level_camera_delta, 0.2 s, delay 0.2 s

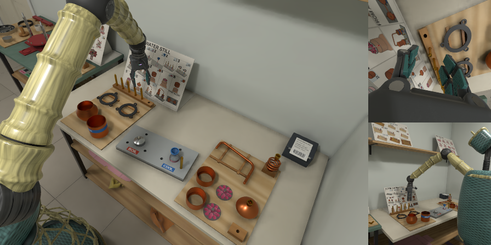R -192 760 1020, 0 100 0, -95 0 -31, 61. Base. Camera 913, 4 72 69, 100 -5 0

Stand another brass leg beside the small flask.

R498511503501499500500 B500500500
